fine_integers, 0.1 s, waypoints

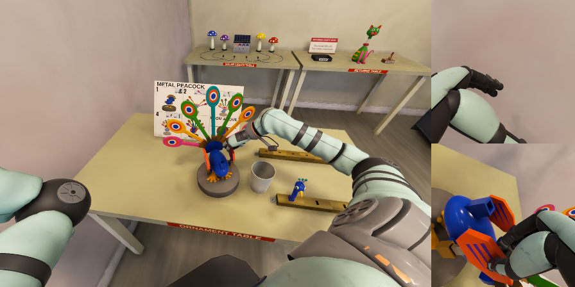R 449 -316 189, 44 -7 -90, 22 97 4, 4, tips 12 32 105, 18 48 105, 4 48 105. L 408 447 570, 94 29 -20, 32 -93 17, 81, tips 13 10 103, 18 -89 104, 3 -89 105. Base. Head -28 43. Camera 67 -41 649, 65 -35 -68, -47 -88 0
44892,-31606,18867,3110,26658,-226,357,1226,3186,10463,1772,4776,10548,354,4831,10537,40802,44681,57025,-23075,-5560,-19417,8060,1269,1028,10333,1783,-8901,10427,339,-8949,10526,0,0,0,-4904,7444

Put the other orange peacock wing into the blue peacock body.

44938,-31542,18467,3024,26758,-252,0,1314,4440,9975,1713,3996,10273,379,4312,10321,40835,44667,57034,-23071,-5571,-19434,8060,1267,1025,10334,1784,-8896,10429,339,-8945,10527,13,71,11,-4805,7431
